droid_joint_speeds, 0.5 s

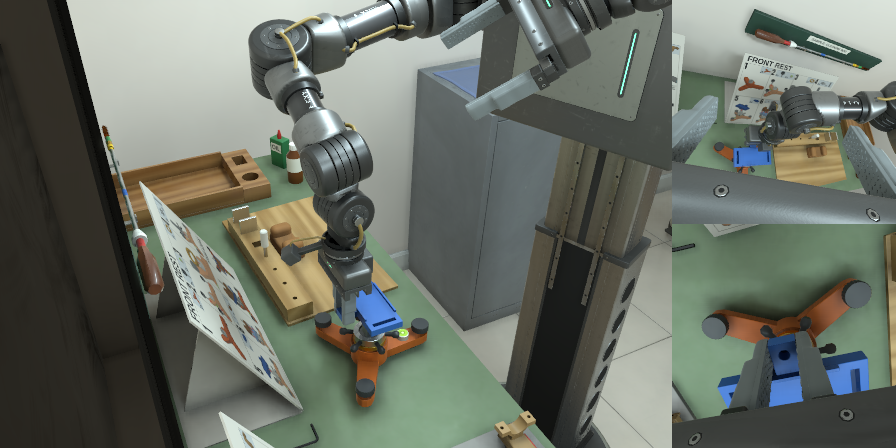R joints 83 19 -108 93 -71 -8 6, 505 -150 134, 0 0 -100, -37 -93 0, 22. L joints 113 32 -70 129 -67 -8 -12, 483 26 590, 51 -65 -56, -57 -75 34, 110. Torso joints 918. Base. Camera 1062 406 843, -58 -59 -56, -71 71 -2

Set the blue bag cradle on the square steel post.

[-0.03, -0.01, -0.01, -0.04, 0.02, 0.00, -0.03, 0.90, 0.00, 0.00, 0.00, 0.00, 0.00, 0.00, 0.00, 0.00, 0.000, 0.000, 0.000, 0.000]
